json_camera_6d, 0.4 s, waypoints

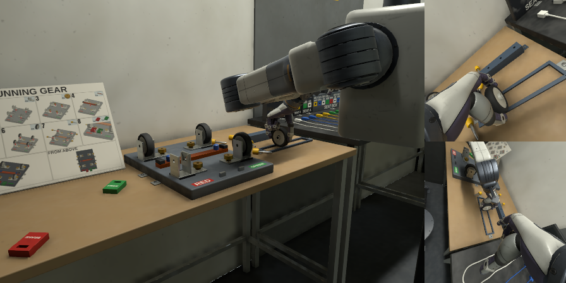R 498 -185 1224, 2 97 26, -100 1 5, 72, tips 15 -13 123, 15 106 124, 6 44 74, -10 40 66, -22 39 59. L 258 -19 1236, 3 97 25, 62 18 -76, 69, tips 15 -6 124, 24 -89 125, 6 -89 125, -10 -40 63, -21 -39 57. Base. Camera 1164, -2 -97 -25
{"right": {"position": [0.498, -0.185, 1.224], "rotation": [-0.047, 0.259, -0.965, -0.999, 0.008, 0.050], "gripper": 0.072, "thumb": [0.015, -0.013, 0.123], "index": [0.015, 0.106, 0.124], "middle": [0.006, 0.044, 0.074], "ring": [-0.010, 0.040, 0.066], "little": [-0.022, 0.039, 0.059]}, "left": {"position": [0.258, -0.019, 1.236], "rotation": [0.785, -0.175, 0.595, 0.620, 0.181, -0.764], "gripper": 0.069, "thumb": [0.015, -0.006, 0.124], "index": [0.024, -0.089, 0.125], "middle": [0.006, -0.089, 0.125], "ring": [-0.010, -0.040, 0.063], "little": [-0.021, -0.039, 0.057]}, "base": [0.000, 0.000, 0.000]}

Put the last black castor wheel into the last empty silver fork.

{"right": {"position": [0.498, -0.185, 1.224], "rotation": [-0.047, 0.259, -0.965, -0.999, 0.008, 0.050], "gripper": 0.072, "thumb": [0.015, -0.012, 0.123], "index": [0.015, 0.105, 0.124], "middle": [0.006, 0.044, 0.075], "ring": [-0.010, 0.040, 0.066], "little": [-0.022, 0.039, 0.059]}, "left": {"position": [0.245, -0.071, 1.209], "rotation": [0.784, -0.175, 0.595, 0.620, 0.181, -0.764], "gripper": 0.054, "thumb": [0.016, -0.023, 0.123], "index": [0.023, -0.080, 0.125], "middle": [0.006, -0.080, 0.124], "ring": [-0.010, -0.041, 0.058], "little": [-0.021, -0.039, 0.054]}, "base": [0.000, 0.000, 0.000]}
